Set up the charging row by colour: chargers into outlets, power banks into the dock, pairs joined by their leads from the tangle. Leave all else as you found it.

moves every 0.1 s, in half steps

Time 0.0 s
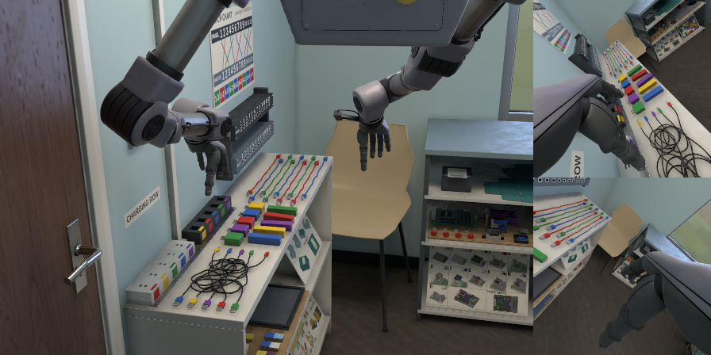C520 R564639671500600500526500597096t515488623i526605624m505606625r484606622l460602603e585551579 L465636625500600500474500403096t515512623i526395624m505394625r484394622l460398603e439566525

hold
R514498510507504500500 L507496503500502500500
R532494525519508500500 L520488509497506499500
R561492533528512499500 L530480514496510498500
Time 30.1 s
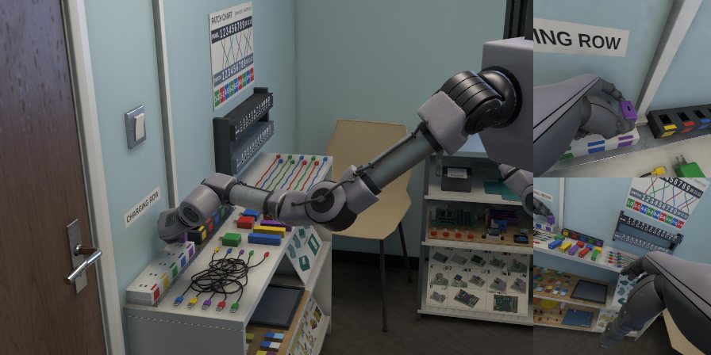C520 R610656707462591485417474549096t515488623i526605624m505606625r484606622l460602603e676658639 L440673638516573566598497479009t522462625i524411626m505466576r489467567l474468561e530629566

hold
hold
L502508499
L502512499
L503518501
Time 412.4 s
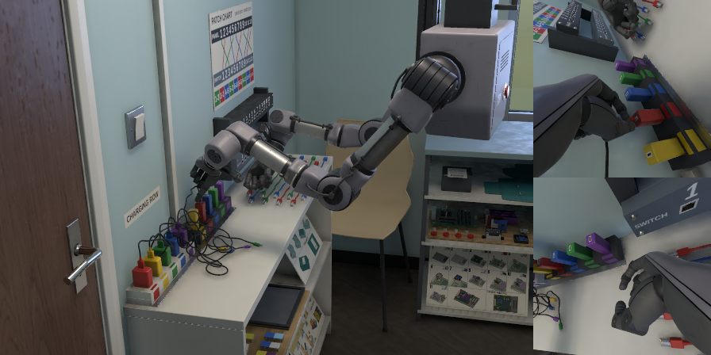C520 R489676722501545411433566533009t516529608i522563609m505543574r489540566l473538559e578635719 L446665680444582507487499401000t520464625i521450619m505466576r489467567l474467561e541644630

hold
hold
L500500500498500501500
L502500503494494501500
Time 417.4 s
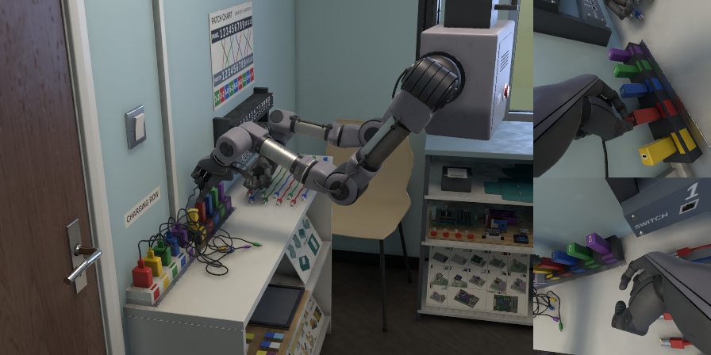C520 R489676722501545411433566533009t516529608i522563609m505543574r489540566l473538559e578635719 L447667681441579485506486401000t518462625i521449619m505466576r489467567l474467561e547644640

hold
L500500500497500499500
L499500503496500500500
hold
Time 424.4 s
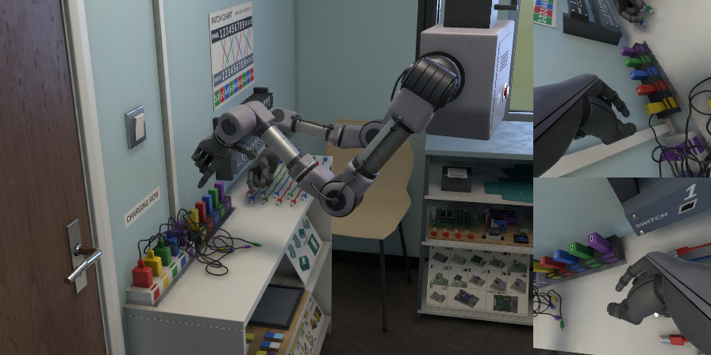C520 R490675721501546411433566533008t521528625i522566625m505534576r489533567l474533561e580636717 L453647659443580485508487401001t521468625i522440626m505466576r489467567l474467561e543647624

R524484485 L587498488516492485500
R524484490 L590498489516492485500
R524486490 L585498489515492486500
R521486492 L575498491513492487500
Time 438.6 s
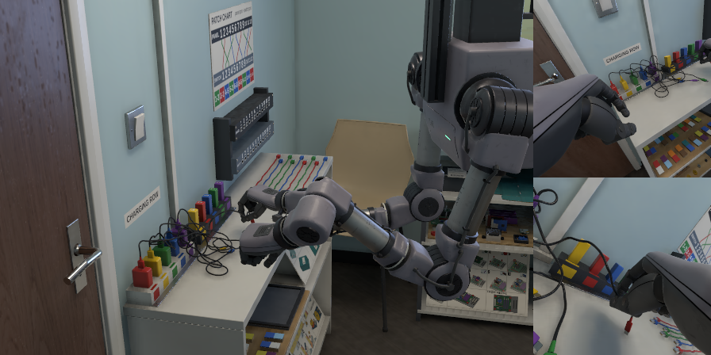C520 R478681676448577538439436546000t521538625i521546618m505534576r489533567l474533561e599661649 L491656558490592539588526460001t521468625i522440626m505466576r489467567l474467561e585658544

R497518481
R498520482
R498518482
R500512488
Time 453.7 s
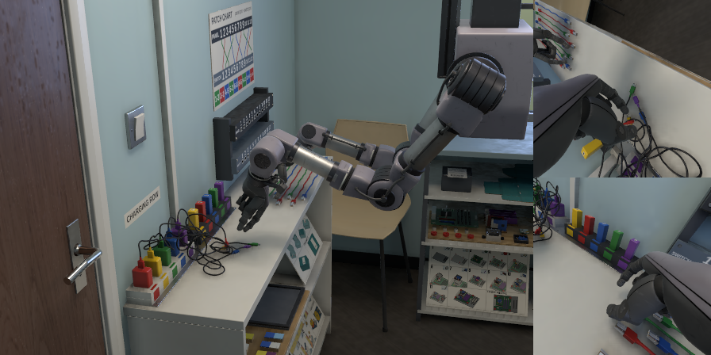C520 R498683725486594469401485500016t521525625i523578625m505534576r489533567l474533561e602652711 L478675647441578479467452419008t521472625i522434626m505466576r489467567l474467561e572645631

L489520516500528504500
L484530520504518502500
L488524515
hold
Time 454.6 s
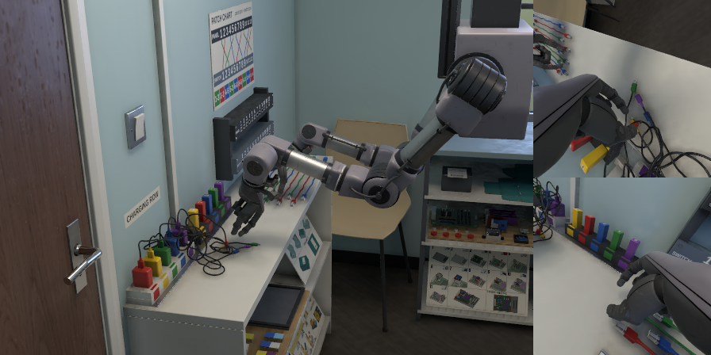C520 R498683725486594469401485500016t521525625i523578625m505534576r489533567l474533561e602652711 L474680652440578481463453420008t521472625i522434626m505466576r489467567l474467561e568642631

L481508514499470494500
L480506513497470495500
L480506513497472495500
L481506514499472494500
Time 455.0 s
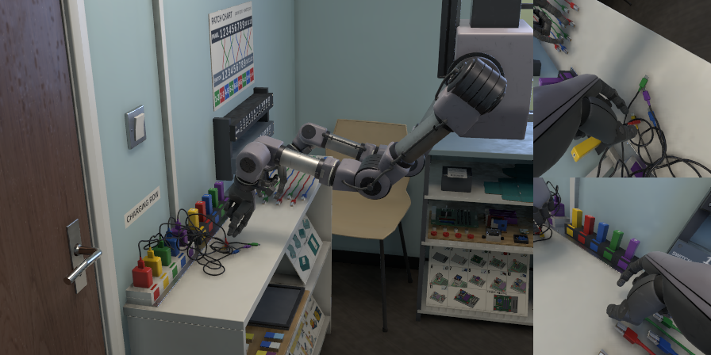C520 R497683725486594469401485500016t521525625i523578625m505534576r489533567l474533561e602652711 L470682654449580468479453414008t521472625i522434626m505466576r489467567l474467561e564637634

L480508513499474494500
L482516502498482497500
L486522492
L490522488
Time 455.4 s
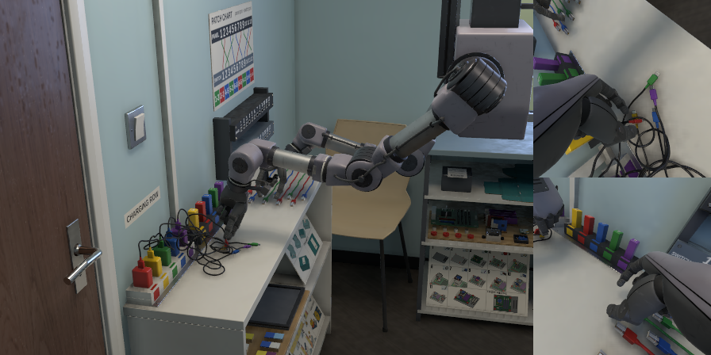C520 R497683725486594469401485500016t521525625i523578625m505534576r489533567l474533561e602652711 L467684655457581461489452413008t521472625i522434626m505466576r489467567l474467561e559633635

L490516492
L495508496
hold
L500502500
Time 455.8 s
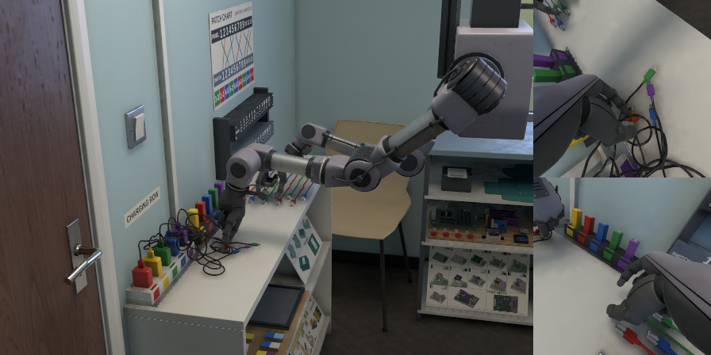C520 R497683725486594469401485500016t521525625i523578625m505534576r489533567l474533561e602652711 L466687653456581461489452413008t521472625i522434626m505466576r489467567l474467561e558633634

hold
hold
hold
L502500499500508500500
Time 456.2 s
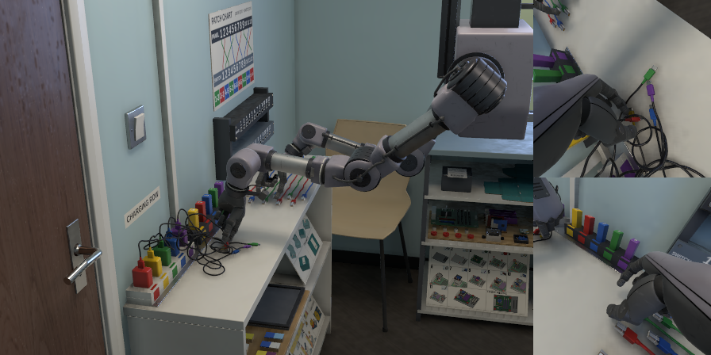C520 R497683725486594469401485500016t521525625i523578625m505534576r489533567l474533561e602652711 L465687653456581461489452413008t521472625i522434626m505466576r489467567l474467561e558632634

L503500498497516499500
L503500498496518500500
L504500500496518500500
L504502500496518498500
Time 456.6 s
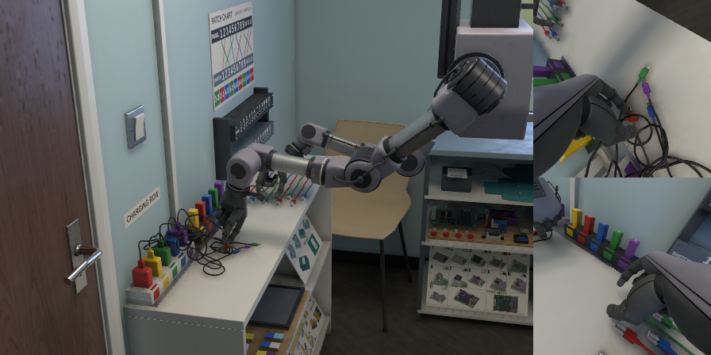C520 R497683725486594469401485500016t521525625i523578625m505534576r489533567l474533561e602652711 L466687653452580464481450415008t521472625i522434626m505466576r489467567l474467561e558633634

L503500498496516498500
L501500497497510499500
L502500499
hold
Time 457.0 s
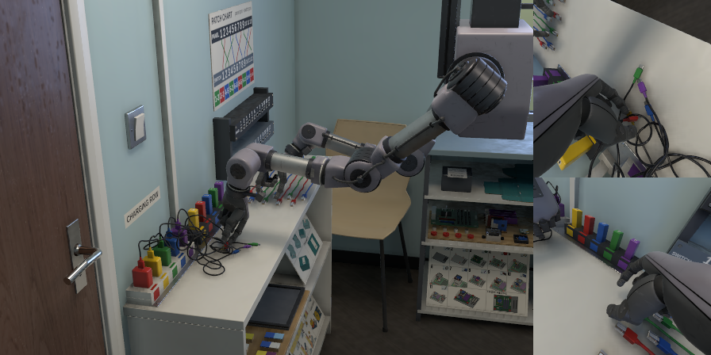C520 R497683725486594469401485500016t521525625i523578625m505534576r489533567l474533561e602652711 L466687653450580467472449419007t521472625i522434626m505466576r489467567l474467561e558633633

hold
Lt500492500i500506500
Lt500485499i498523491
Li498523491
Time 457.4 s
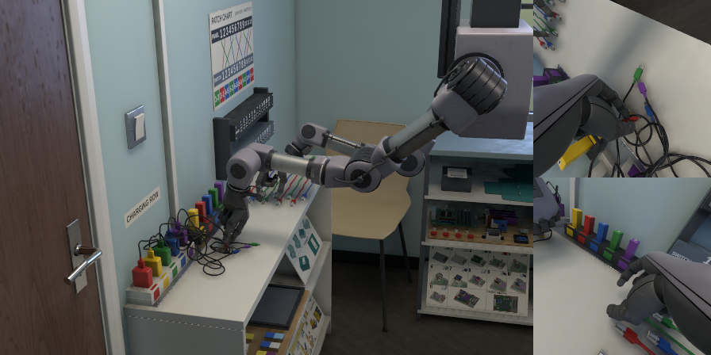C520 R497683725486594469401485500016t521525625i523578625m505534576r489533567l474533561e602652711 L466687653450580467472449419000t521464625i521448622m505466576r489467567l474467561e558633634

Li499516492
Lt501488496i499516489
Lt503482493i499518487
Li499515488
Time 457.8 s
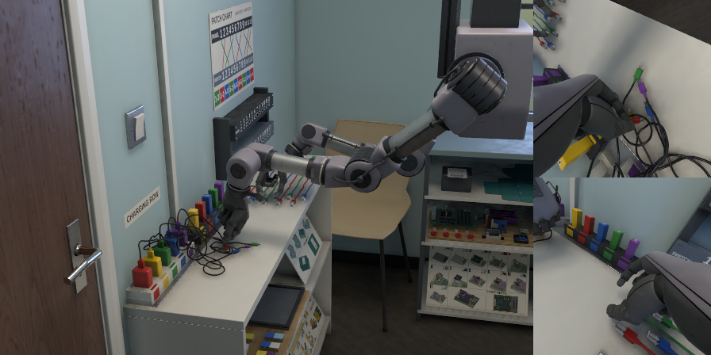C520 R497683725486594469401485500016t521525625i523578625m505534576r489533567l474533561e602652711 L466687653450580467472449419000t520464625i520455617m505466576r489467567l474467561e558633634

Lt501490497i499509493
Lt501493498i500506495
Lt501494498i500505496
hold
Li500506497
Lt501494499i500499504
hold
Li500497504
Li501495503
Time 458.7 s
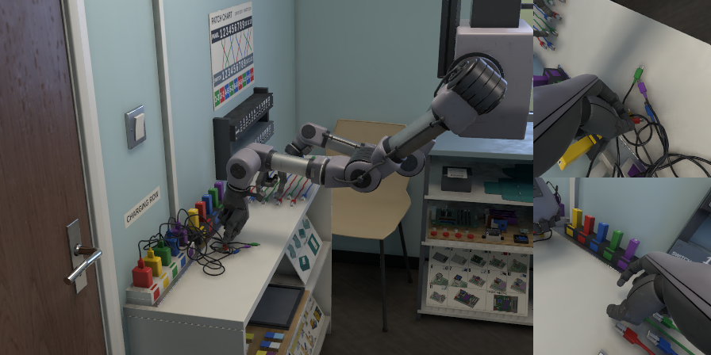C520 R497683725486594469401485500016t521525625i523578625m505534576r489533567l474533561e602652711 L466687653450580467472449419000t521463625i521453621m505466576r489467567l474467561e558633634

Li500495503
hold
hold
hold
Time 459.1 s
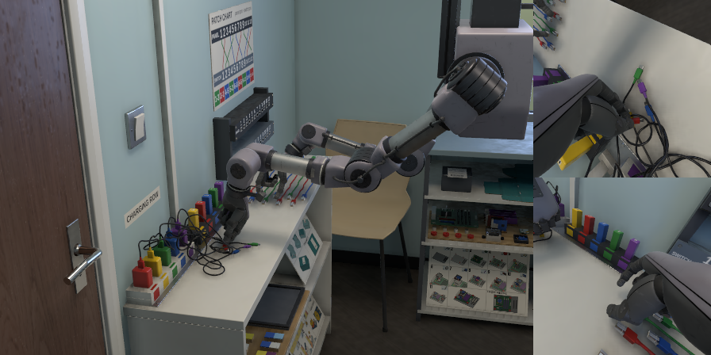C520 R497683725486594469401485500016t521525625i523578625m505534576r489533567l474533561e602652711 L466687653450580467472449419000t521460625i521447624m505466576r489467567l474467561e558633634

hold
hold
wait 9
Lt500512500i501487501
hold
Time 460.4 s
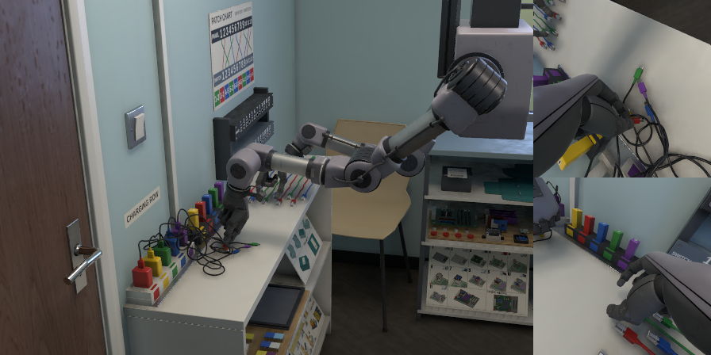C520 R497683725486594469401485500016t521525625i523578625m505534576r489533567l474533561e602652711 L466687653450580467472449419000t521462624i521444625m505466576r489467567l474467561e558633634

hold
hold
hold
hold
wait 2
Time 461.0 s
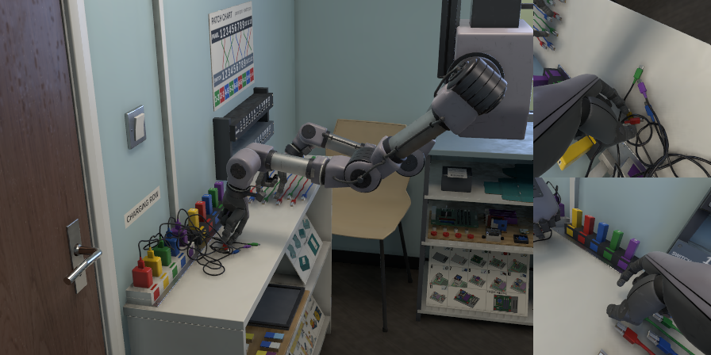C520 R497683725486594469401485500016t521525625i523578625m505534576r489533567l474533561e602652711 L466687653450580467472449419007t521472624i522434625m505466576r489467567l474467561e558633634

hold
L513478509
L522456517
L527446521
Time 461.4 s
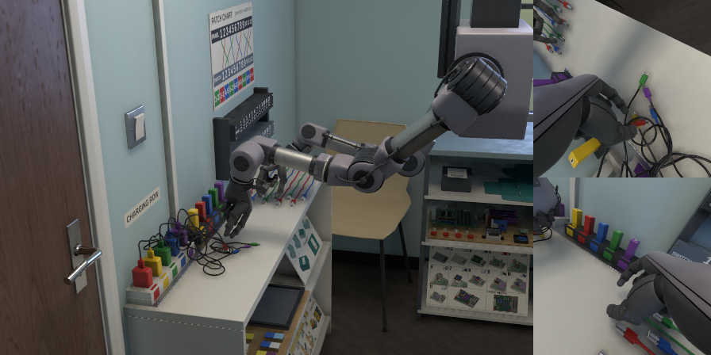C520 R497683725486594469401485500016t521525625i523578625m505534576r489533567l474533561e602652711 L469683655449580467472449419007t521472625i522434625m505466576r489467567l474467561e560634635

L524450516
L514468508
hold
hold
hold
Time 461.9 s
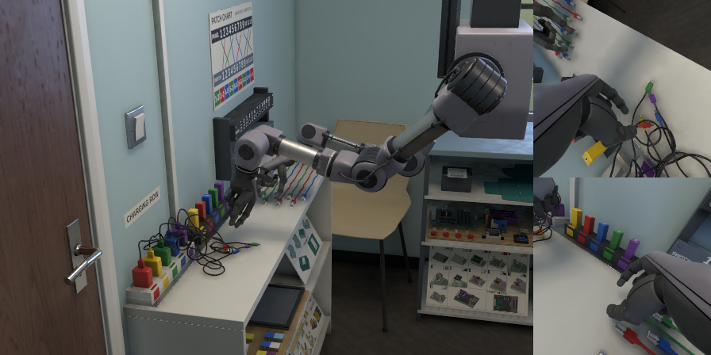C520 R497683725486594469401485500016t521525625i523578625m505534576r489533567l474533561e602652711 L472676657450580467472449419007t521472625i522434625m505466576r489467567l474467561e563634638

Rt500503500i499494500 L500500500
Ri499487500
hold
L500500500
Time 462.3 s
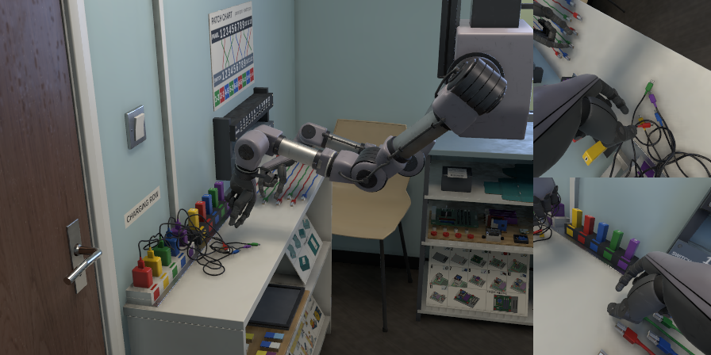C520 R497683725486594469401485500008t521528625i522567626m505534576r489533567l474533561e602652711 L472676657450580467472449419007t521472625i522434625m505466576r489467567l474467561e563634638

hold
hold
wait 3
Lt494527500i502476501m500492497r500495500l499496500
Lt494531500i503472501
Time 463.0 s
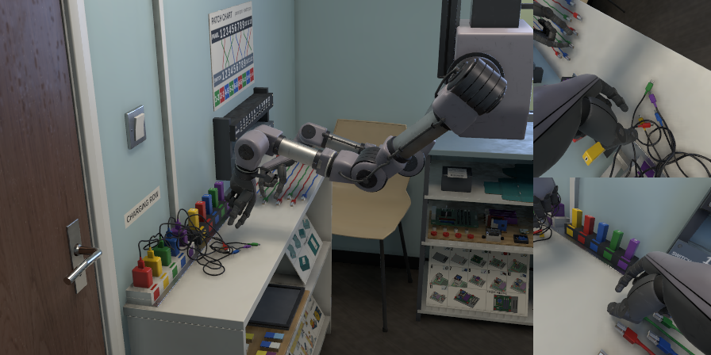C520 R497683725486594469401485500006t521528625i522565625m505534576r489533567l474533561e602652711 L472676657450580467472449419017t520478625i523428626m505464575r489466567l474466561e563634638

Lt495528499i502473499m500493498r500495501
Lt499517498i502483498m500497501r500497499l500498499
Lt500511498i501488498l500499499
Lt500507499
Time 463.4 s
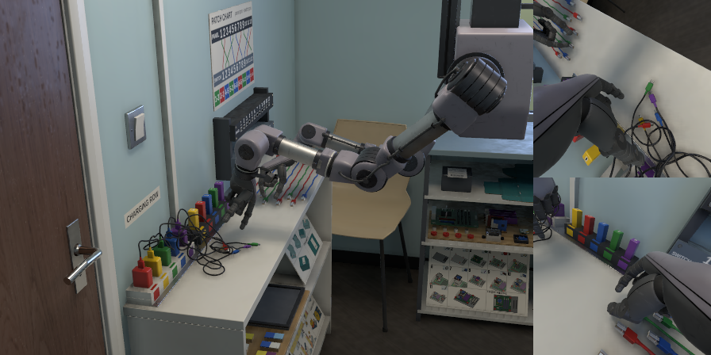C520 R497683725486594469401485500006t521528625i522565625m505534576r489533567l474533561e602652711 L472676657450580467472449419066t515508624i526397625m505457574r489460566l473462560e563634638

Lt500504499
hold
hold
R496498493500496504500 L497496499503490501500t500495501i499507501
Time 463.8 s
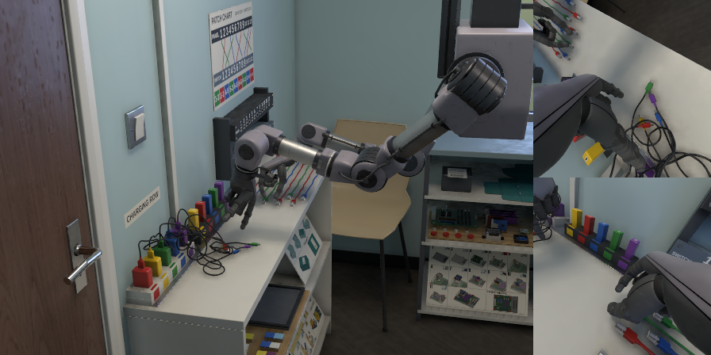C520 R497683725485594469401485500006t521528625i522565625m505534576r489533567l474533561e602652711 L472676657450580467473449418072t515512623i526395624m505456575r489460566l473462560e563634638

R491494486503490508500 L495490496504478500500t500492501i499511501
R487490480505484508500 L493484493509470499500t500489502i499512501
R485488476506482510500 L493482493510466501500t500489501i499511497
R485488472506482513500 L491482494510464501500t500491501i499510493
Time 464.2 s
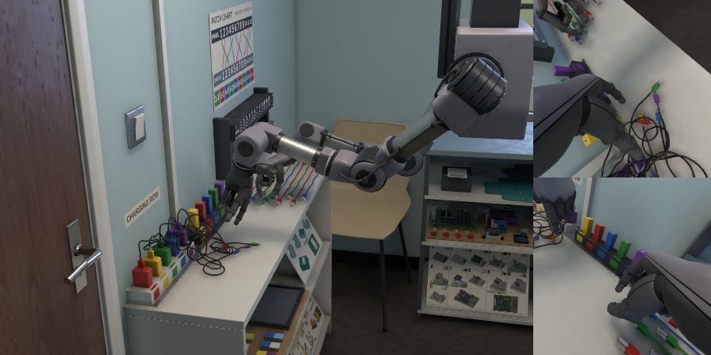C520 R494681720482594471403478488006t521528625i522565625m505534576r489533567l474533561e601651710 L471673655458582461492454411049t515498626i524412624m505456575r489460566l473462560e562634637

R485488472507482515500 L494484494511462498500i500510488
R483486473508482516500 L491482494512464500500t500498496i500509487
R482484471508480516500 L491482494512464500500t500495491i500509491
R483486473508480516500 L492482495513464499500t500492487i499509496
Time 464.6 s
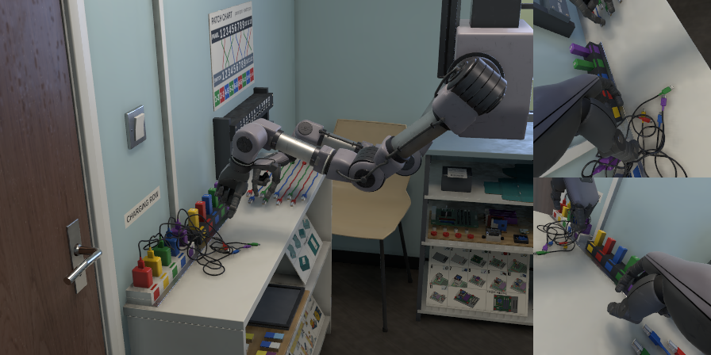C520 R491678714475593473409468473006t521528625i522565625m505534576r489533567l474533561e599651708 L470669654470586459516462409036t516492620i523425610m505456575r489460566l473462560e561634637

R483486473508482516500 L492482495513464499500t500491486i499510499
R483486473508482516500 L492482495512464500500t500490491i499510500
R483484473508482516500 L494484494512464500500t500490496i500505500
R483484473508482516500 L495482496513464499500t500489499i500503500
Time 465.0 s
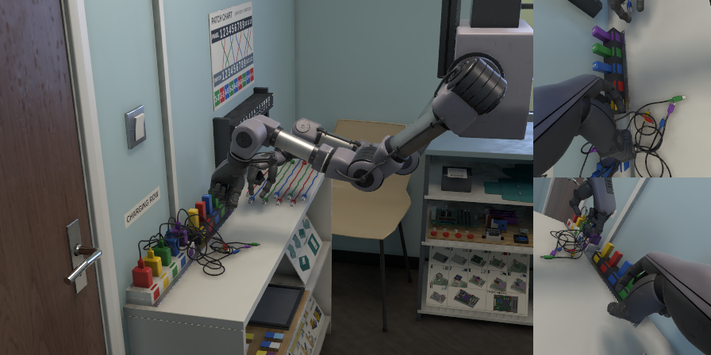C520 R487675709468591475417460461006t521528625i522565625m505534576r489533567l474533561e597649706 L469666653480589460537469413021t516481608i523435609m505456575r489460566l473462560e560633636

R483486473508482516500 L493482497513464499500t500491500i500500501
R483486473508482516500 L492482495512464500500t500494498i499508496m500500498r500500499l500500499
R483484473508482516500 L492482495512464500500t500504500i500501500m500500499r500499500l500500499
R482484471508482516500 L492482495513464499500t500502500m500500501l500500501
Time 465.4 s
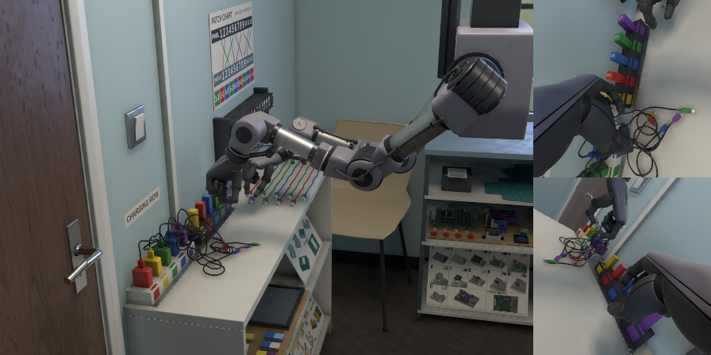C520 R483671703460588476430453446006t521528625i522565625m505534576r489533567l474533561e594648705 L468662652492593465562477425013t516475608i522439608m505456573r489460566l473462559e559633636

R480484472508482516500 L492482495513464499500t500498501m500500501r500500501l500500501
R481486474508482516500 L492482495513464499500t500496500
R483486473508482516500 L493482497513464499500t500495499i500505498l500500499
R483484473508482516500 L492482495513464499500t500498500i500499500
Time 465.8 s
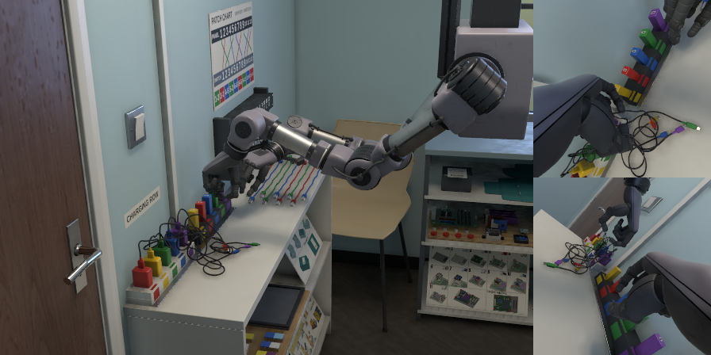C520 R479669698454585475442450436006t521528625i522565625m505534576r489533567l474533561e590645704 L467659652500596473578483439010t516471608i522438609m505456574r489460566l473462560e558632635

R482482471508482516500 L492482495512464500500i500499500
R481484474508482516500 L492482495512462500500
R482484476506482517500 L494482494514464500500l500500501
R484484475506482517500 L494482494514464500500
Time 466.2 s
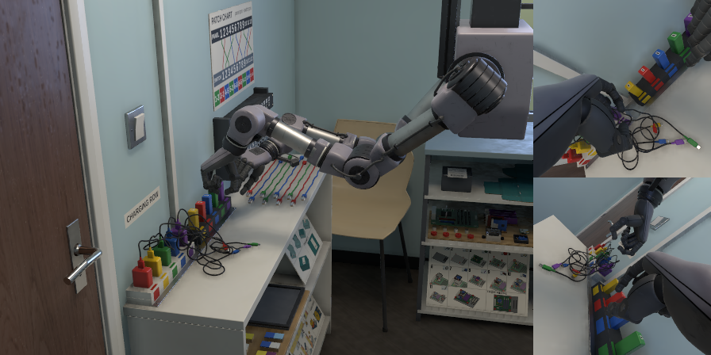C520 R475664691446580473459447426006t521528625i522565625m505534576r489533567l474533561e586642704 L465654651507599485592488464009t516470608i522437609m505456574r489460566l473462559e557631635

R485482472506482517500 L493482493512464500500
R485482472507484519500 L491480494512464500500
R484482475506484517500 L491480494513464501500
R487482475505484516500 L491482494513464501500
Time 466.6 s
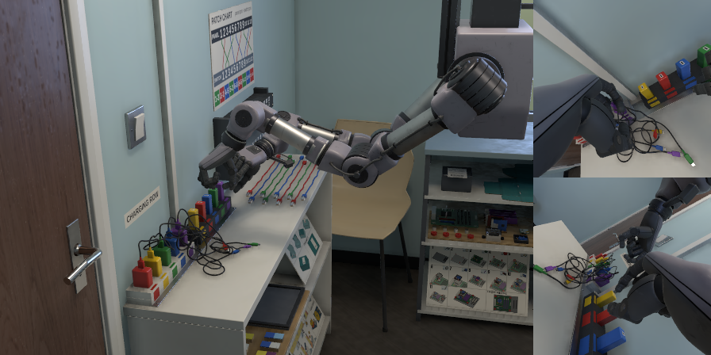C520 R471661686440574470474446420006t521528625i522565625m505534576r489533567l474533561e583639703 L464651650509599495599490486009t516470608i522437609m505456574r489460566l473462560e556630635

R486484478505486516500 L491484494513466501500
R490486480504488514500 L491484494511470503500
R492488484505492511500 L494488494508476502500
R496492490503496505500 L496492498506488501500
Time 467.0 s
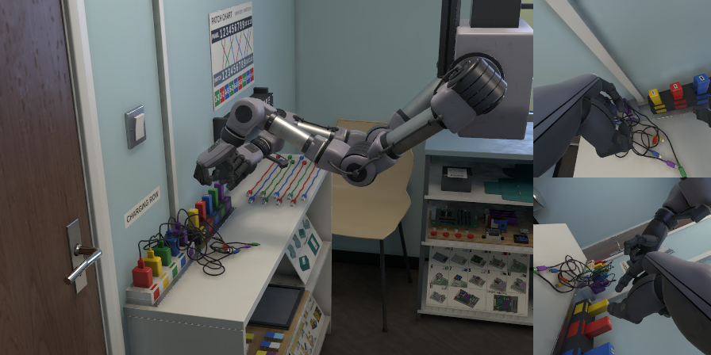C520 R469657681435569467487448416006t521528625i522565625m505534576r489533567l474533561e580636703 L462647649507600505599492508009t516470608i522437609m505456574r489460566l473462560e556630635

R498498497501498502500
L500500500500500500500
hold
hold
hold
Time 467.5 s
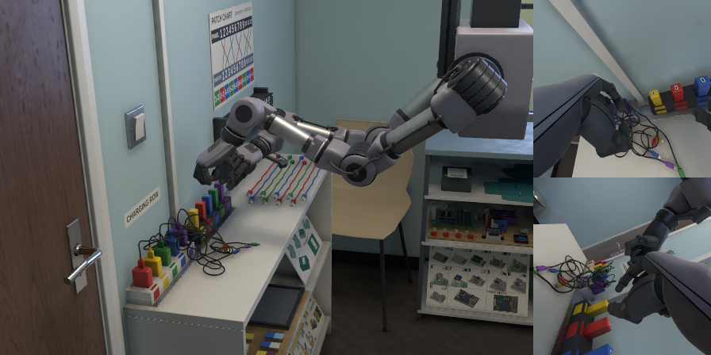C520 R469657681435569467487448416006t521528625i522565625m505534576r489533567l474533561e579636703 L462647649507600506599492508009t516470608i522437609m505456574r489460566l473462560e556629635

B498496503
B493485510
B487470519
B483460526
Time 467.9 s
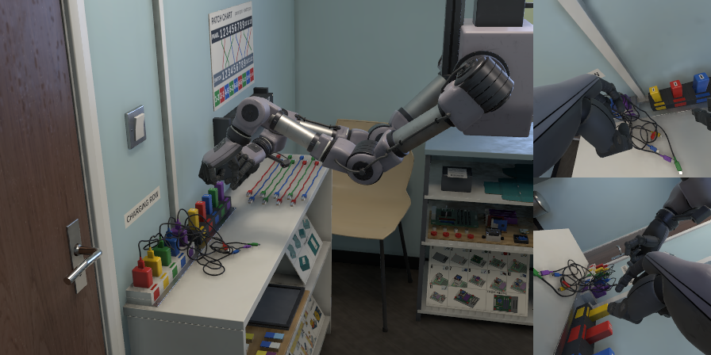C520 R473657681436569465491448415006t521528625i522565625m505534576r489533567l474533561e582636707 L467647649507600506599492512009t516470608i522437609m505456574r489460566l473462560e560629638

B482458526
B485466522
B491481513
hold
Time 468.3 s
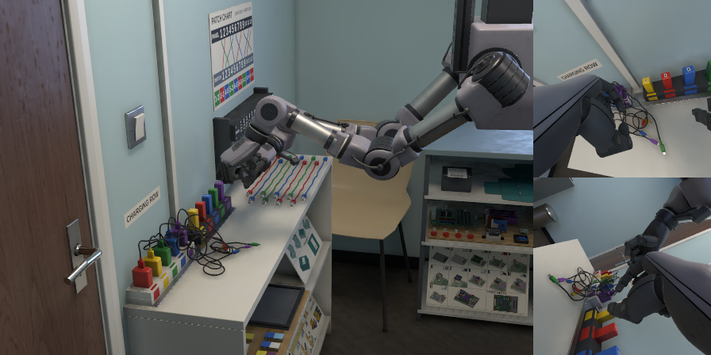C520 R481658684439569461495448415006t521528625i522565625m505534576r489533567l474533561e588636716 L477648652507600507598492517009t516470608i522437609m505456574r489460566l473462560e571630646

hold
R498498497
hold
hold
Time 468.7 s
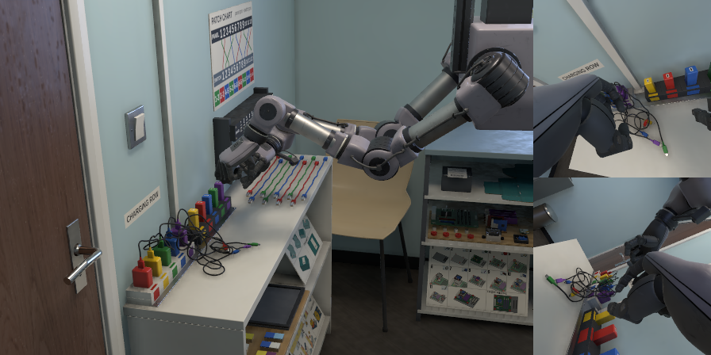C520 R480657683438569461495448415006t521528625i522565625m505534576r489533567l474533561e588636715 L476647651507600506598492517009t516470608i522437609m505456574r489460566l473462560e570630645

hold
L497502499500498500500
L493516500504490502500
R502502503 L487534499509482504500
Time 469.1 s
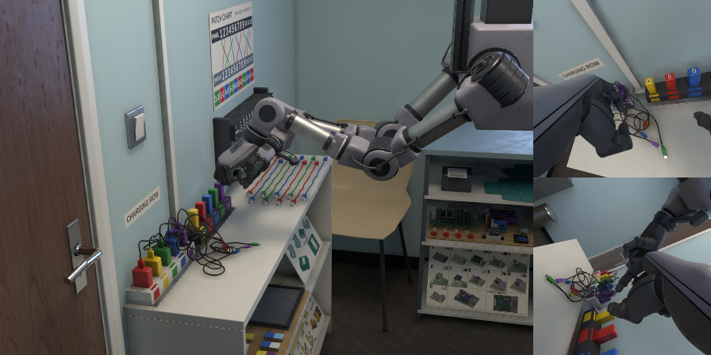C520 R480657683438569461495448415006t521528625i522565625m505534576r489533567l474533561e588636715 L475649651506599509597493522009t516470608i522437609m505456574r489460566l473462560e570630645

R502504503 L483550496513474506500
R500504504 L481558493515468509500
L481562493515466509500
R499500503 L482566495518466510500
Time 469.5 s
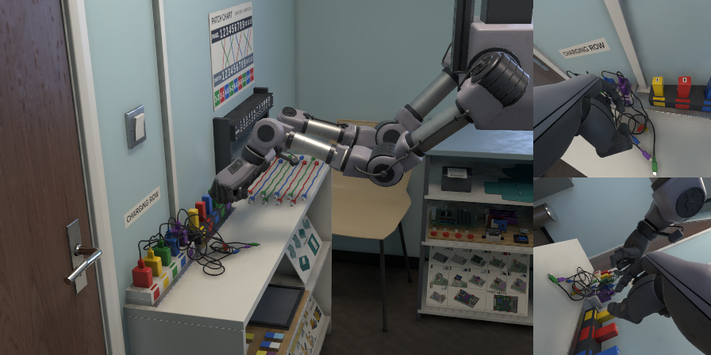C520 R480658684438569461495448415006t521528625i522565625m505534576r489533567l474533561e588636716 L471662650497598520590494543009t516470608i522437609m505456574r489460566l473462560e573633643

R501500502 L484568493518468510500
L486572492519468512500
L490574492519468512500
L493578493518470510500
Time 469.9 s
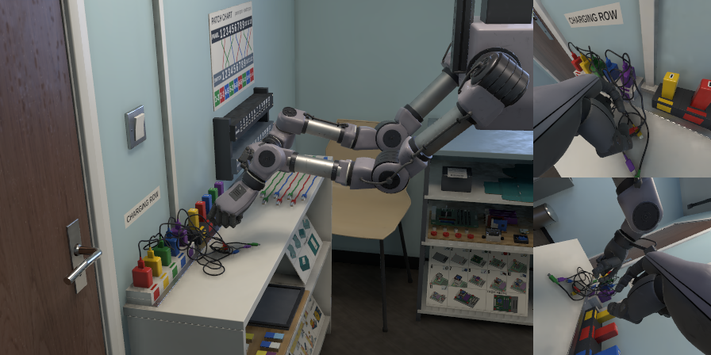C520 R480658684438569461495448415006t521528625i522565625m505534576r489533567l474533561e588636716 L468675649485594530580494559009t516470608i522437609m505456574r489460566l473462560e576637641

L497576495514480508500
L499564498510488505500
L500540500
hold
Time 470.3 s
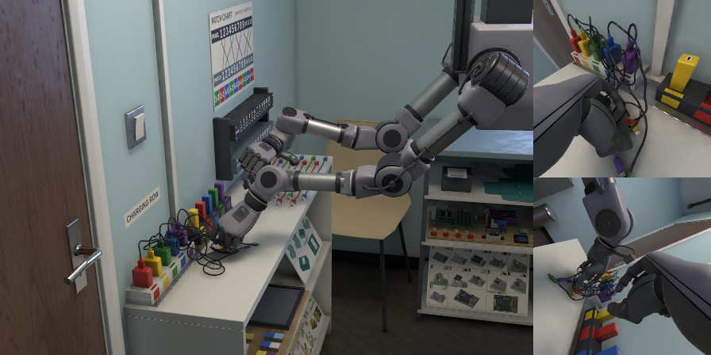C520 R480658684438569461495448415006t521528625i522565625m505534576r489533567l474533561e588636716 L467688649478591535574492567009t516470608i522437609m505456574r489460566l473462560e577639639

L500500500
hold
L500504500
L500514500500504500500
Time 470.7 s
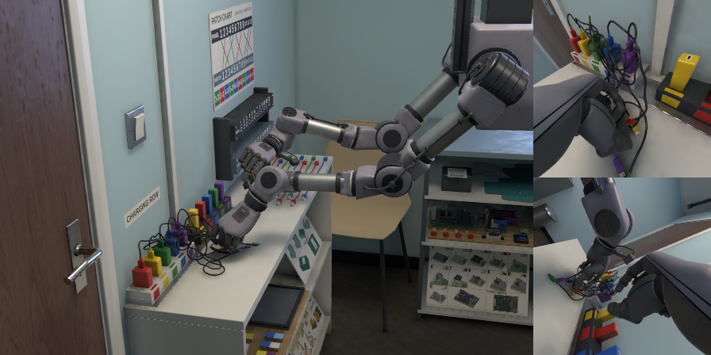C520 R480658684438569461495448415006t521528625i522565625m505534576r489533567l474533561e588636716 L467689649478591535574492567009t516470608i522437609m505456574r489460566l473462560e577639639

L499526498503508501500
L499528498
L500522500
L501512502
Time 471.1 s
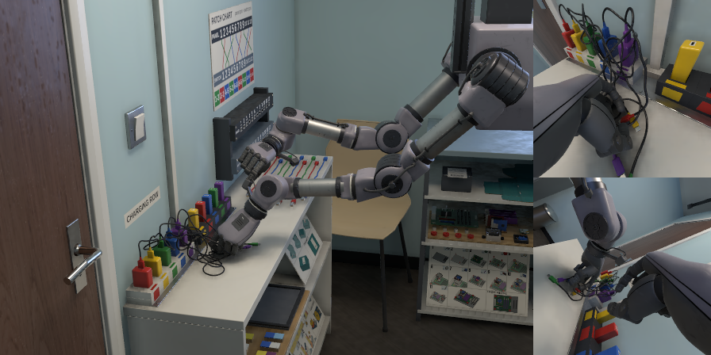C520 R480658684438569461495448415006t521528625i522565625m505534576r489533567l474533561e588636716 L467693649479591537576491564009t516470608i522437609m505456574r489460566l473462560e576639638

L501510502
hold
hold
Li500499501
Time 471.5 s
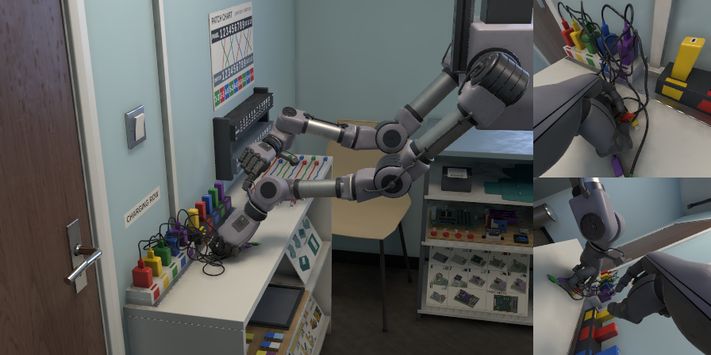C520 R480658684438569461495448415006t521528625i522565625m505534576r489533567l474533561e588636716 L467694649479591537576491564009t516470608i522437609m505456574r489460566l473462560e576639638

hold
hold
Lt500498500i500502500
Lt500495500i500505500
hold
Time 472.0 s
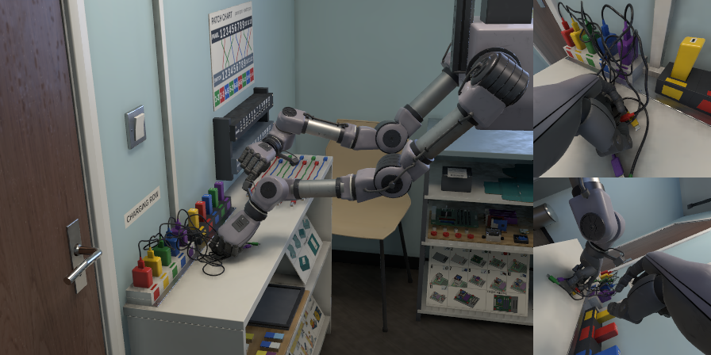C520 R480658684438569461495448415006t521528625i522565625m505534576r489533567l474533561e588636716 L467694649479591537576491564007t516469608i522438609m505456574r489460566l473462560e576639638

Li500505500
Lt500498500i500505500
Lt500498500i500505500
Lt500497500i500500499
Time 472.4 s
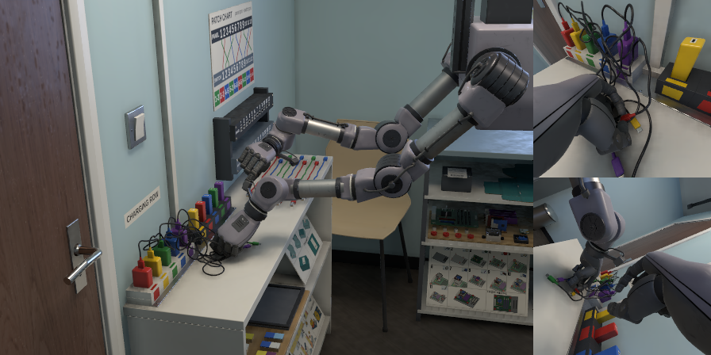C520 R480658684438569461495448415006t521528625i522565625m505534576r489533567l474533561e588636716 L467694649479591537576491564002t516466609i522442610m505456574r489460566l473462560e576639638

Lt500496499i500499499
Lt500495499
Lt500495499
hold
